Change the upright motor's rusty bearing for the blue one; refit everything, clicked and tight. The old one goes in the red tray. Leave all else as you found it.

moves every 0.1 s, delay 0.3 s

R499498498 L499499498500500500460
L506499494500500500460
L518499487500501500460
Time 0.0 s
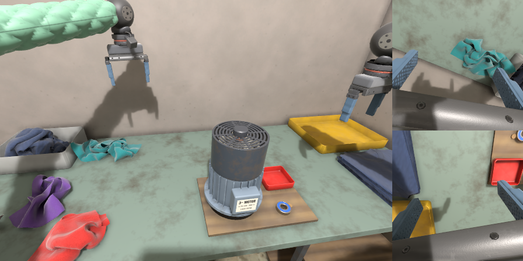C530 R623567383500600500407500464110e683566286 L438551423500600500407500464110e372513315

L531498480500503500471
L541498474500503500500e513497506
L547498470500503500500e515496507
L547498470500503500500e516497508
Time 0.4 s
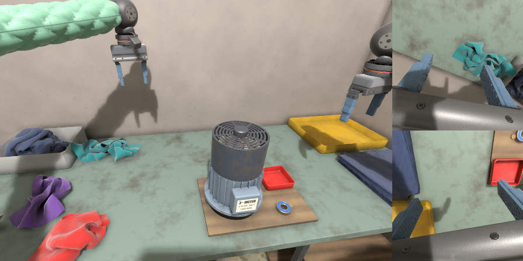C530 R623567383500600500407500464110e683566286 L443551420500600500406500465062e373513315

R499498499 L546498470500504499500e518497509
L547499470500504499500
L548499469500503500500
L547499469500503500500
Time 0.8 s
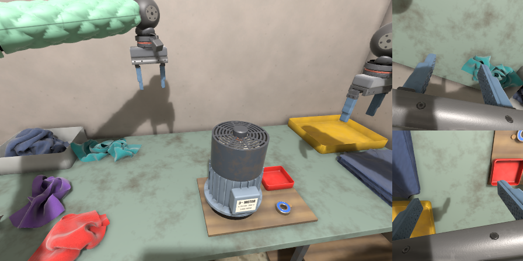C530 R623567383500600500407500464110e683566286 L463551408499600500405499470062e376510316

L547498470500503499500e525497511
L546498470500503499500e527496511
L548499469500504500500e530496512
L547499470500504500500e532497512
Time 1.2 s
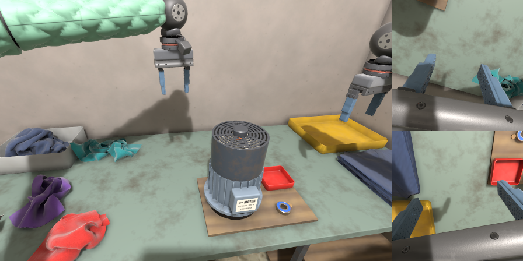C530 R623567383500600500407500464110e683566286 L486551395500600500403500475062e384507318

L548499470499504500500e534497512
L548498470499503499500
L547499470500503499500
L545501470500503500500
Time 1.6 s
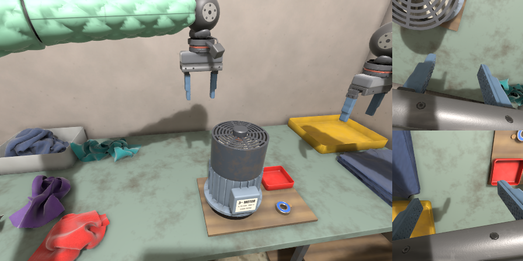C530 R622567383500600500407500464110e682565286 L503551384499600500402499480062e392504321

L537505475500503500500e532501509
L525510483e523504508
L511509491500501499500
L503503496
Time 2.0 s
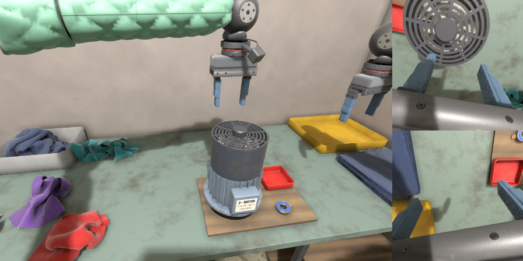C530 R622567383500600500407500464110e682565286 L525553371499600500401499485062e407502325

hold
hold
hold
hold
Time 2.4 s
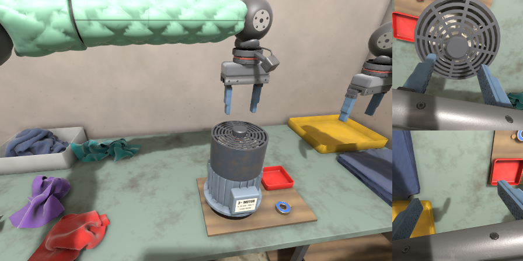C530 R622567383500600500407500464110e682565286 L528556369500600500401500486062e408503326

hold
L499497497
hold
hold
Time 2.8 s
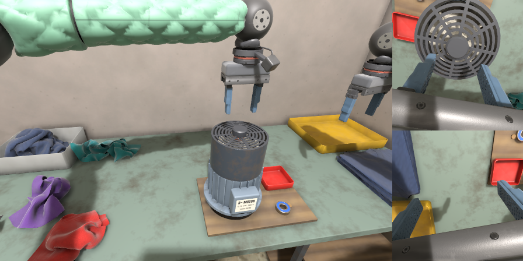C530 R622567383500600500407500464110e682565286 L528556369500600500401500486062e408503326

hold
hold
L500509497
L501519496
L501528495
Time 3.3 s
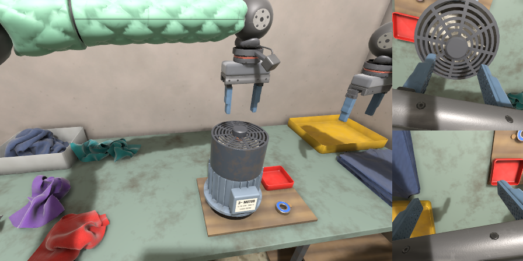C530 R622567383500600500407500464110e682565286 L528555369500600500401500486062e408503326

L501530495e506515508
L501525496
L500516497
L499508498
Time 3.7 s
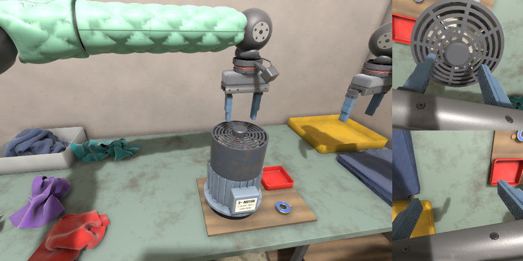C530 R622567383500600500407500464110e682565286 L529565368500600500401500486062e408507328

hold
hold
L499498498500500500460
L500498498500500500460
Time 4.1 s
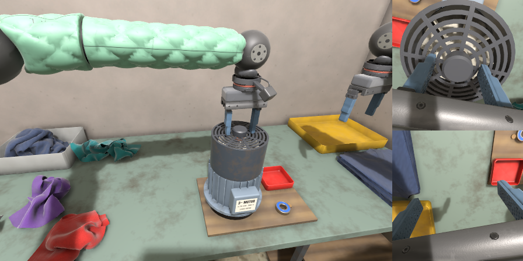C530 R622567383500600500407500464110e682565286 L529571367500600500401500486062e408509329

L500498499500500500460
L499499499501500500460
L499499499501500500490
L499499499500500500490
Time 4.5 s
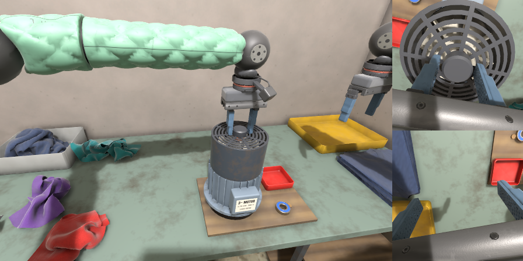C530 R622567383500600500407500464110e682565286 L529571367500600500401500486041e408509329

L499499499500500500490
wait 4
L499494499
L499490499
L499485499
L499477499
L499462499
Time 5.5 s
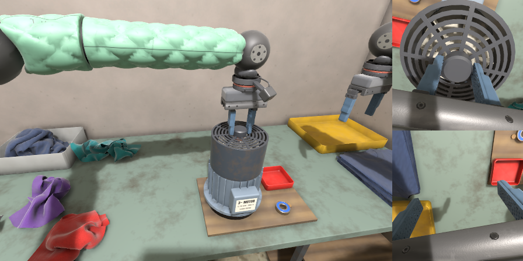C530 R622567383500600500407500464110e682565286 L529571367500600500401500486041e408509329

R497497497500500500460 L500459497e510484495
R486498496500501500460 L500455498
R472498495500502500460e496499514 L500453499
R457497493500503500460e493497522 L499456500
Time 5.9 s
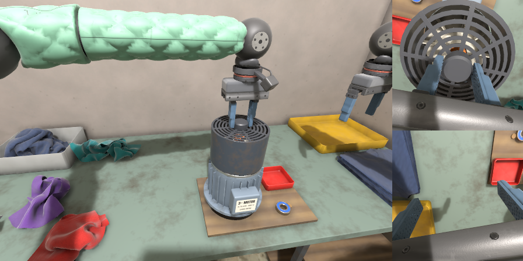C530 R622567383500600500407500464110e682566286 L529561367500600500401500486041e408504326

R448496491500503500472e491495525 L496464501
R444496489500503500500e490488527 L487472508
R443495488500504500500 L476481516
R443496488500504500500 L465490524
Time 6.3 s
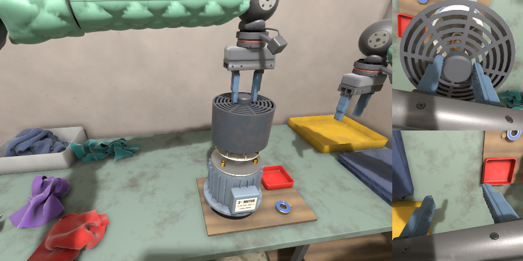C530 R611566381500600500406500467066e680564291 L529545368500600500401500486041e410498324

R443496490500504501500 L459496529
R443497490500504501500 L456500532e484512501
R445496489500504501500 L458501532e487510501
R446496488500504501500 L459500531e488512502
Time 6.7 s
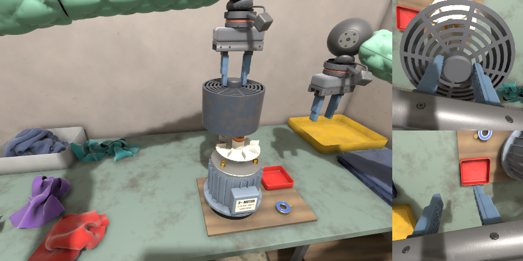C530 R585565377501600500404501472046e675554306 L518537376500600500401500486041e402498322

R444496488500504501500e477462532 L457500531e488513503
R444497489500503500500e474457530 L457502531e490514503
R444496490500503500500 L457503531e492513503
R445497490500504501500 L458508530e492516504
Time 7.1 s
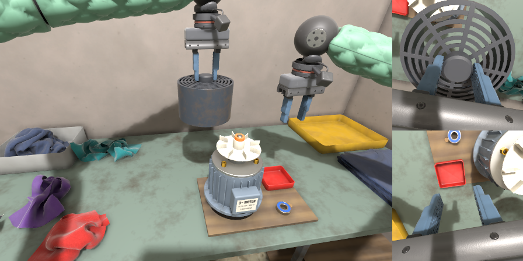C530 R562564372500600500402500478046e668540318 L500538390500600500401500486041e394501320

R447500490500504501500 L460514530e494518506
R462506492 L463522527e494522507
R476509494500501501500 L466527526e495524508
R490506496 L472535521e494527508
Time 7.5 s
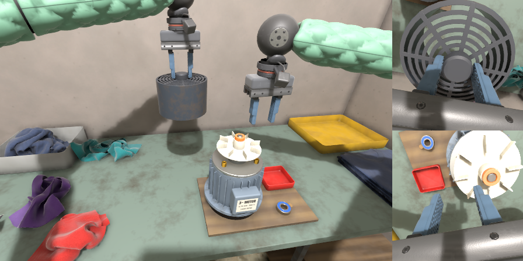C530 R539564368501600500401501484046e655523331 L482542404500600500401500486041e388507320

L476540517e495528508
L481545511e496530509
L486547508e497531509
L491552504e498532509
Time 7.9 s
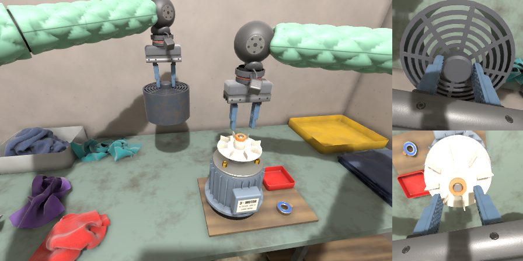C530 R530567367500600500401500485046e652520334 L469556415500600500401500486041e383516321

L494552502e500532509
L497552500e502532509
L499551499e503532509
L500550498e503532508
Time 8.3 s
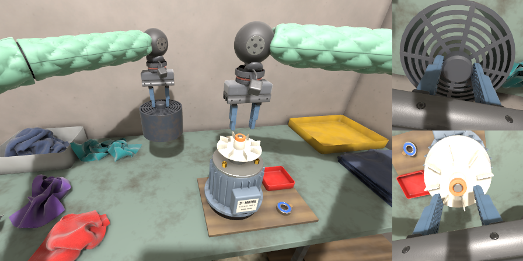C530 R530567367500600500401500485046e652520334 L464578419500600500401500486041e380527323

L499548498e504531508
L499539498e506524507
L499527498
L500516498
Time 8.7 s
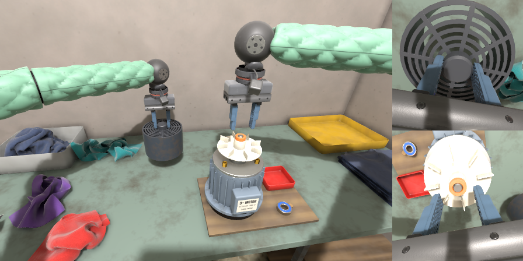C530 R530567367500600500401500485046e652520334 L463601419500600500401500486041e378539325

L500510498500500500521
L500504499
hold
hold
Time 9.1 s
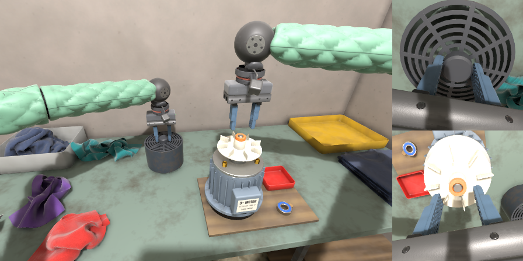C530 R530567366500600500401500485046e652520334 L463612419500600500401500486041e378543325

L499497499
L499489498
L499479498
L499475498
